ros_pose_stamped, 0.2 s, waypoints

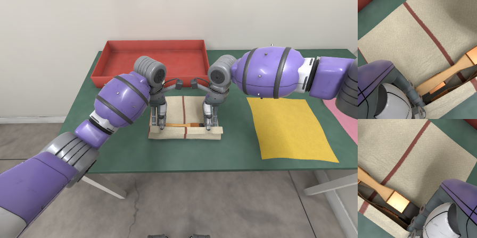R 453 -110 51, -65 0 -76, 76 0 -65, 0, tips 15 40 124, 21 50 126, 3 47 125, -13 47 122. L 451 65 51, -65 0 -76, -76 0 65, 0, tips 17 -47 121, 21 -58 126, 4 -51 124, -13 -49 121. Base. Head 0 55. Camera 139 0 548, 57 0 -82, 0 -100 0
right_pose: {position: {x: 0.4528, y: -0.1097, z: 0.0510}, orientation: {x: -0.661, y: -0.665, z: 0.246, w: 0.246}}
right_gripper: {position: 0.0000}
right_thumb: {thumb_x: 0.0149, thumb_y: 0.0398, thumb_z: 0.1245}
right_index: {index_x: 0.0215, index_y: 0.0501, index_z: 0.1256}
right_middle: {middle_x: 0.0034, middle_y: 0.0474, middle_z: 0.1255}
right_ring: {ring_x: -0.0125, ring_y: 0.0466, ring_z: 0.1221}
left_pose: {position: {x: 0.4513, y: 0.0647, z: 0.0510}, orientation: {x: 0.664, y: -0.663, z: -0.245, w: 0.244}}
left_gripper: {position: 0.0000}
left_thumb: {thumb_x: 0.0172, thumb_y: -0.0474, thumb_z: 0.1215}
left_index: {index_x: 0.0210, index_y: -0.0576, index_z: 0.1261}
left_middle: {middle_x: 0.0044, middle_y: -0.0508, middle_z: 0.1241}
left_ring: {ring_x: -0.0129, ring_y: -0.0489, ring_z: 0.1213}
base: {forward: 0.0000, left: 0.0000, turn_left: 0.000}
head: {pan: -0.002, tilt: 0.961}

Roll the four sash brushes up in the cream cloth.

right_pose: {position: {x: 0.4581, y: -0.1107, z: 0.0477}, orientation: {x: -0.653, y: -0.657, z: 0.266, w: 0.266}}
right_gripper: {position: 0.0006}
right_thumb: {thumb_x: 0.0204, thumb_y: 0.0783, thumb_z: 0.1029}
right_index: {index_x: 0.0180, index_y: 0.0250, index_z: 0.1128}
right_middle: {middle_x: 0.0056, middle_y: 0.0350, middle_z: 0.1178}
right_ring: {ring_x: -0.0125, ring_y: 0.0465, ring_z: 0.1221}
left_pose: {position: {x: 0.4575, y: 0.0647, z: 0.0487}, orientation: {x: 0.657, y: -0.655, z: -0.265, w: 0.264}}
left_thumb: {thumb_x: 0.0206, thumb_y: -0.0752, thumb_z: 0.1046}
left_index: {index_x: 0.0193, index_y: -0.0332, index_z: 0.1145}
left_middle: {middle_x: 0.0049, middle_y: -0.0425, middle_z: 0.1196}
left_ring: {ring_x: -0.0130, ring_y: -0.0488, ring_z: 0.1213}
base: {forward: 0.0000, left: 0.0001, turn_left: 0.000}
head: {pan: 0.001, tilt: 0.961}
